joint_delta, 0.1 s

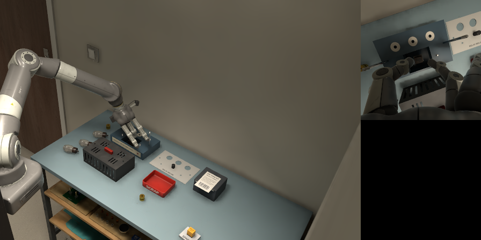R joints -30 65 -60 95 54 46 59, 703 -176 107, 24 -26 -94, -57 -82 8, 35, tips 0 -30 176, 30 125 157, 0 28 178, -30 125 157. Torso joints 874. Base. Camera -629 -861 1272, 77 25 -58, 37 -93 9

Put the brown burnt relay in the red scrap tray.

R504523513493520486516499t500500500i500500501m500500500r500499500 B500500500
